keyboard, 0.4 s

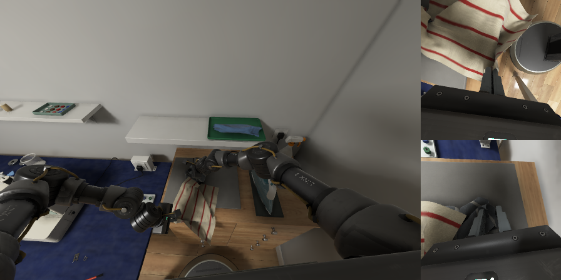R -118 747 484, -45 80 40, 6 -42 91, 25. L -171 735 206, 27 93 23, -6 26 -96, 2. Base. Head -5 45. Camera 1644, 0 71 71, 100 0 0

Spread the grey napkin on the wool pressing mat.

R> f2 x12
